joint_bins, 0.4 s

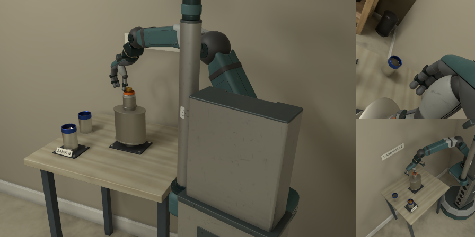R joints -79 30 69 44 0, 168 663 1021, 0 0 -100, 18 98 0, 42, tips 19 17 124, 22 74 125, 4 74 125. Torso joints 491. Base. Camera -764 -304 1458, 74 54 -40, 59 -80 2

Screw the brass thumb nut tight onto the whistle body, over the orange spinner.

136 118 143 124 128 103 126 130 128 128 128 128 128 128 128 128 128 128 128
